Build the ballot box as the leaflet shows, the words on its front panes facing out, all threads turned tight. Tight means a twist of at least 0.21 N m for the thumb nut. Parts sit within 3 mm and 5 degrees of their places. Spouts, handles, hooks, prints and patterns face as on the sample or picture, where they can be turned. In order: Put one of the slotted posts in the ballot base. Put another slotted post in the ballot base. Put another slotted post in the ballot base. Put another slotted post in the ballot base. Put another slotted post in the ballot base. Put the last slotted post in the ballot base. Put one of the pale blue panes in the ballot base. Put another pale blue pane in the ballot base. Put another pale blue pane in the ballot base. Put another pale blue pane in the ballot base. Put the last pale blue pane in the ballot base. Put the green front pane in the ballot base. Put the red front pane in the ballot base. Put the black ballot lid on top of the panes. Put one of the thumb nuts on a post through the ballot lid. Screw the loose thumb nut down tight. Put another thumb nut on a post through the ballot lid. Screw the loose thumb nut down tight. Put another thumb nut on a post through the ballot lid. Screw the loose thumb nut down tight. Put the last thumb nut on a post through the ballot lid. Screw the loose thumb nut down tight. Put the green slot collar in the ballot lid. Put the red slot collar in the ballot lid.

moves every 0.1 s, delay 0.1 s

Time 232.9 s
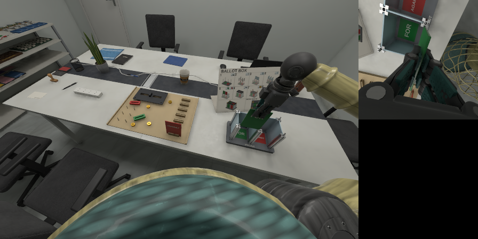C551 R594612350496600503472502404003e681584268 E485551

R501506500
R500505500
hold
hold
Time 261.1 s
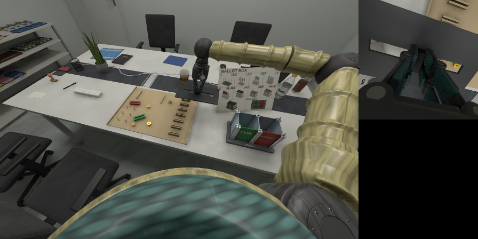C551 R534621402500600501404500528014e640561345 E485551

R546500474
R547500474
R547499474
R547499474
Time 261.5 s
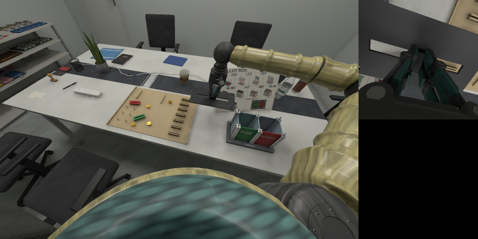C551 R555621391501600501404500528014e656564328 E485551

R547500474
R547500474
R546499474
R546499474
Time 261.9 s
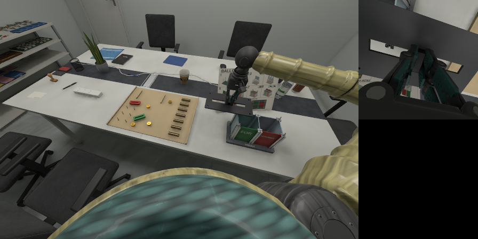C551 R575621380501600501404500528014e669569306 E485551

R547500473
R546500474
R546499475
R544499475
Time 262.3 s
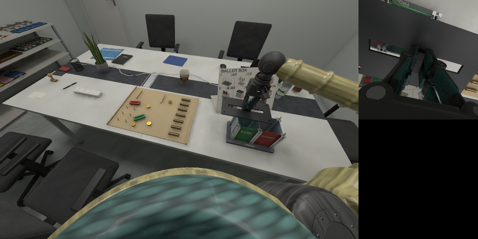C551 R596621368501600501404500528014e678577283 E485551

R542500476e511512450
R534504481500500500500
R524509487
R513511493
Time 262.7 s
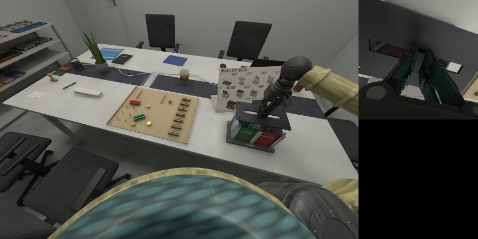C551 R611622360500600501404500528014e681581265 E485551

R505512497
R501507499
hold
hold
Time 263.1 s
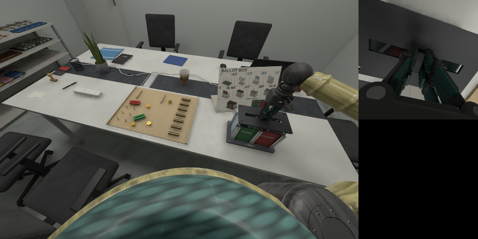C551 R612626359501600501404501528014e682581262 E485551

R498503499
R497507499
R497508499
R498507499
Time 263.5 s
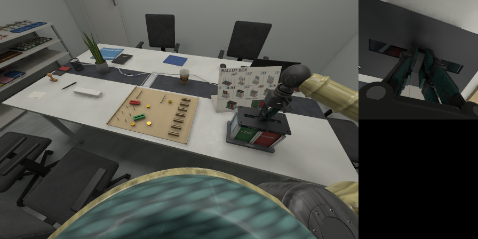C551 R612629359501600501404501528014e682581262 E485551

R499504499
hold
hold
R499501500
R499504500
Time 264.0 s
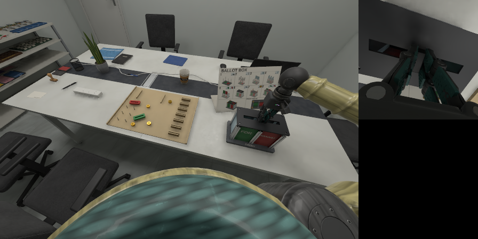C551 R612630359501600501404501528014e682581262 E485551

R500505500
R500505500
R499505500
R499504500
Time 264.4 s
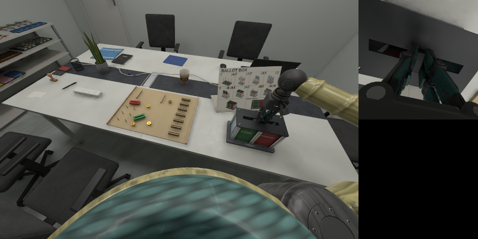C551 R612633359501600501404501528014e682581262 E485551

hold
hold
R499499499
hold
hold
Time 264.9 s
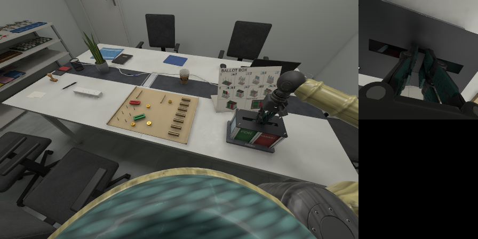C551 R612634359501600501404501528014e682581262 E485551

hold
R500500500500500500522
hold
R499499500
hold
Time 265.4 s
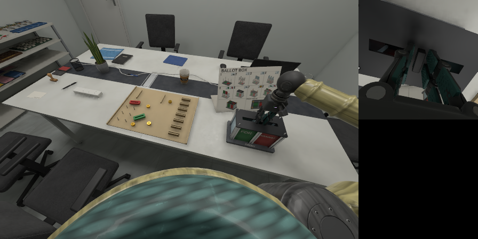C551 R612634359501600500404501528036e682581262 E485551

hold
hold
R500494499
R499487500
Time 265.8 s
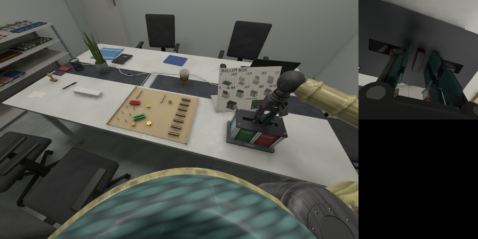C551 R612633359501600500404500528036e682581262 E485551

R495480502
R489477506500500500508
R479484512500498499500
R469493518500495499500
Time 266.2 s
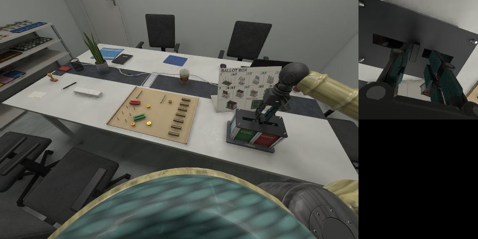C551 R607625362501600501404501527044e681580269 E485551

R460500524500491500500
R455502526500488501500
R454503526500486500500
R453503527500485500500
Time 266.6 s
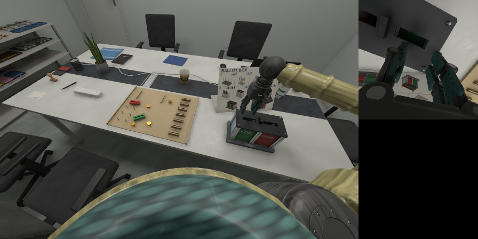C551 R588625373501600501401501510044e675574292 E485551

R453503527500485500500
R453503527500484501500
R453503527501484501500
R454503527501485501500
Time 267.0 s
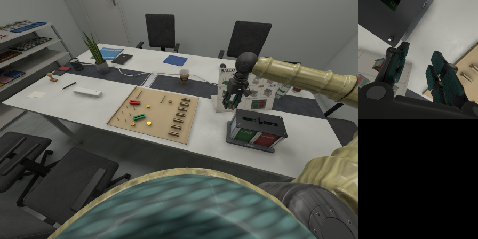C551 R568627385501600500401501486044e665568315 E485551

R453503527501485500500
R453503527500484500500
R453503527500484501500e465495543
R454503527501485501500e465497539
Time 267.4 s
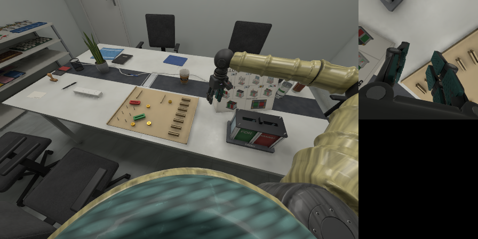C551 R547629398501600500407500463044e650564336 E485551

R454504527501485501500e462496538
R453503527501484500500e461497536
R453503527501484500500e458499535
R454503527500484501500e458500532
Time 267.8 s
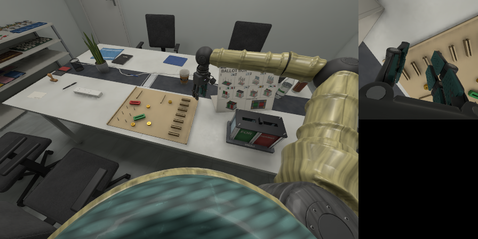C551 R527631410501600500418501442044e632563353 E485551

R454503528500484501500e456498530
R454503528501485500500e455500528
R454502527501485500500e456502525
R455503527501485501500e455502523
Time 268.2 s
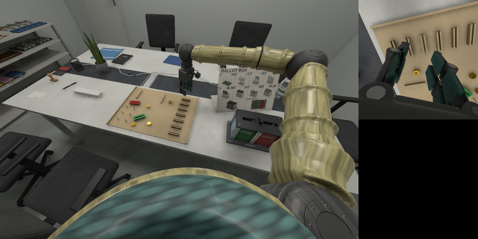C551 R507632422500600499434500425044e611563365 E485551

R461505523501484501500e461502518
R469506519501483500500e467504514
R476507515501485500500e475506510
R480510513501488501500
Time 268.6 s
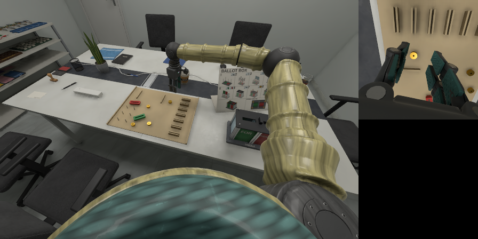C551 R492635431500600500454500411044e596565372 E485551

R480521513501489501500
R479532512501489500500
R484538509500489500500e481520506
R491538505500490500500e488523504
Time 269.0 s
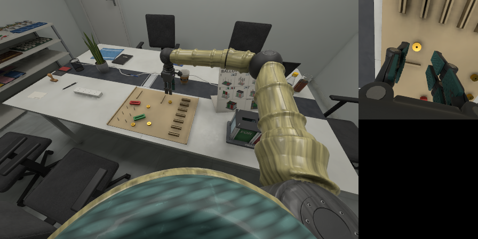C551 R484647436500600500470500405044e586571376 E485551

R497529502501494501500
R500518501
R501508500
R500502499
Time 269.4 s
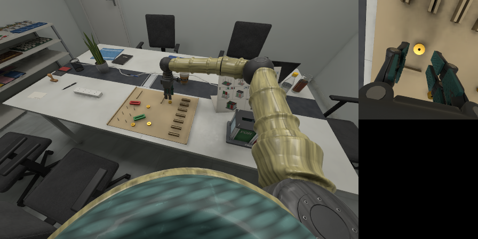C551 R483657436500600500475500403044e584576376 E485551

hold
hold
R500505499
R501513499
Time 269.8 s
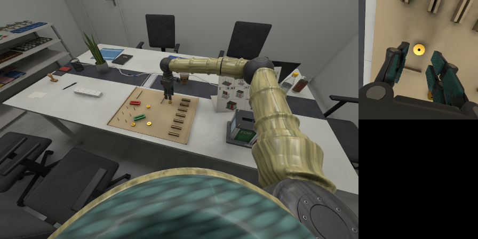C551 R483658436499600500475500403044e584576376 E485551

R501524499500499499500e498513500
R501530499e495517501
R501527499e498515500
R501517499e499508500
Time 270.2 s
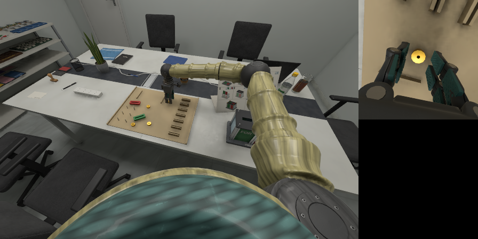C551 R484669436500600500476500403044e583581376 E485551

R500507499
hold
hold
R500500500499500500460
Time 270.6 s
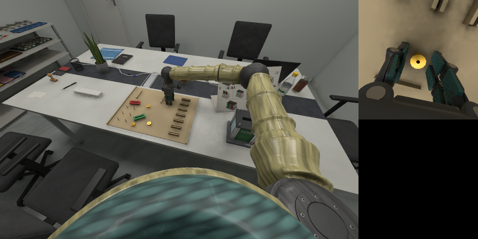C551 R484670436500600500476500403044e583582376 E485551

R500500500499500500460
R499500499500500500460
R499499499501500500474
R500499500
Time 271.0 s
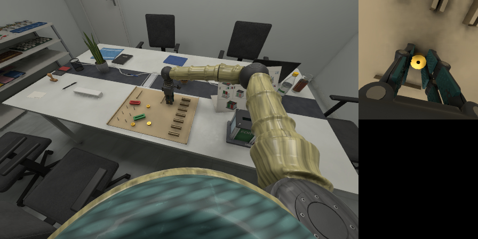C551 R483670436500600500476500403025e583582376 E485551

hold
hold
hold
R500494499
R500487499
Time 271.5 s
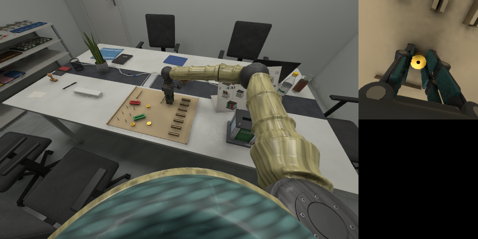C551 R484670436500600500476500403025e583581376 E485551

R500475500e503490500
R499465500499499500500e505485501
R500454500499495500500e505479500
R500446501500491500500e504474499
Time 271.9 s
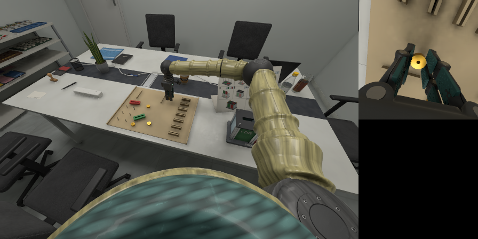C551 R484655436500600500479500402024e585575376 E485551

R501446499500489499500e505476498
R504445498500488499500e507475497
R511447495499487500500e513476495
R518451492499487500500e520478492
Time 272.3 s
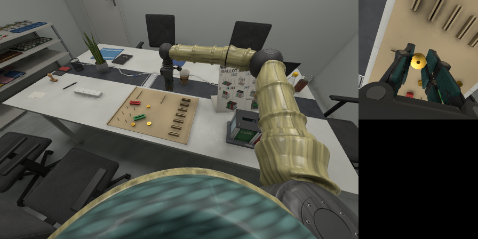C551 R486631435500600500497500400024e589564374 E485551

R525461489500488500500e526484490
R529469487500488500500
R534478485499486500500
R539485483499484500500
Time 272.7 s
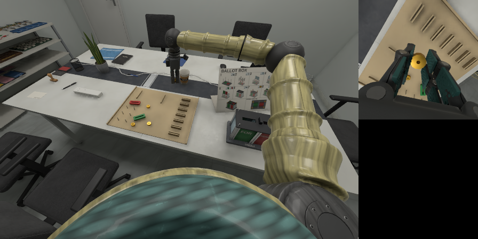C551 R499617429500600501517501401024e602558369 E485551

R544493480499484499500e543502480
R548496478499486499500e545504477
R550500477499487500500e547503473
R550500477499487500500e546505471
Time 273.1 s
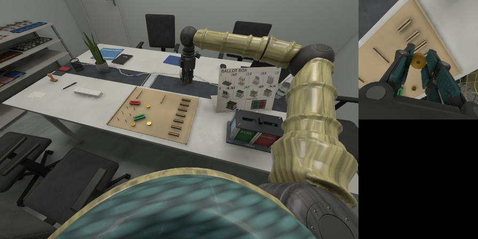C551 R519615420500600501539500408024e622558359 E485551

R550500477499488499500e545506469
R550500478500488499500e542507468
R551501478500488500500
R551501477499488500500
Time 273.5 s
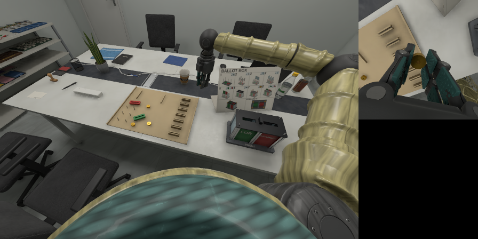C551 R541615410500600501555501417024e641561344 E485551

R550500477499488499500
R549500477499488499500
R549500478500488500500e533511459
R550500478500488500500e532513457
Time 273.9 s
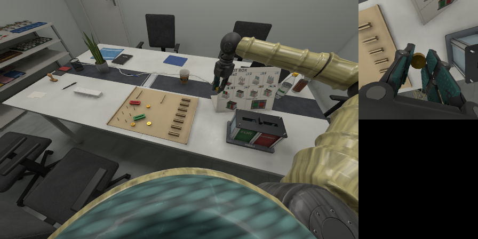C551 R563615400500600501570501428024e657564326 E485551

R550500477499488500500e530514456
R549499477499488500500
R549500478500488499500
R550499477500488499500
